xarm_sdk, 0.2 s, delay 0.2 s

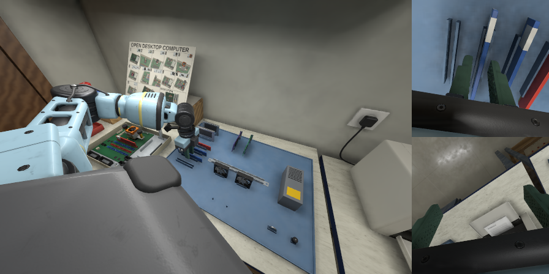R 331 -374 400, 0 0 -100, 0 100 0, 110. L 402 432 34, 0 0 -100, 95 32 0, 22. Base. Head 49 41. Camera 180 63 509, 49 56 -66, 75 -66 0
right.set_servo_cartesian([331.1, -373.8, 400.1, 180.0, 0.1, -180.0])
right.set_gripper_position(850)
left.set_servo_cartesian([402.0, 431.9, 33.7, -179.9, 0.1, 108.9])
left.set_gripper_position(171)
base.move(0.0, 0.0, 0.0)
head.move(48.8, 41.3)

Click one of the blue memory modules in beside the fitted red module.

right.set_servo_cartesian([330.9, -373.9, 400.1, 180.0, 0.1, -180.0])
left.set_servo_cartesian([402.0, 432.1, 32.6, -180.3, -0.1, 108.9])
left.set_gripper_position(1)
base.move(0.0, -0.2, 0.0)
head.move(48.7, 41.3)
